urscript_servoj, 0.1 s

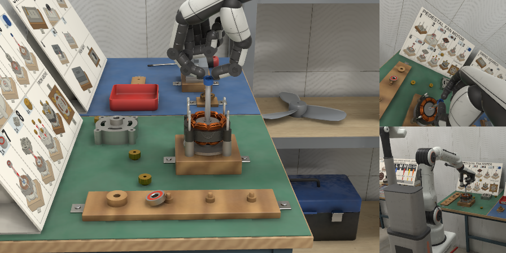R joints -1 -4 113 -31 42 21, 610 -16 156, 0 0 -100, 95 -32 0, 1, tips 24 49 155, 26 80 157, 10 62 95, -14 59 85, -30 57 77. Torso joints 397. Camera 729 882 450, -9 -92 -39, -100 10 0
servoj([-0.0139, -0.0617, 1.9809, -0.5358, 0.7369, 0.3643])
rq_move(254)
set_thumb([0.024, 0.049, 0.155])
set_index([0.026, 0.080, 0.157])
set_middle([0.010, 0.062, 0.095])
set_ring([-0.014, 0.059, 0.085])
set_little([-0.030, 0.057, 0.077])
set_torso([0.397])

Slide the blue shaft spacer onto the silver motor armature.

servoj([-0.0125, -0.0576, 1.9861, -0.5360, 0.7256, 0.3718])
rq_move(255)
set_thumb([0.025, 0.051, 0.154])
set_index([0.026, 0.078, 0.156])
set_ring([-0.015, 0.059, 0.085])
set_little([-0.030, 0.057, 0.078])
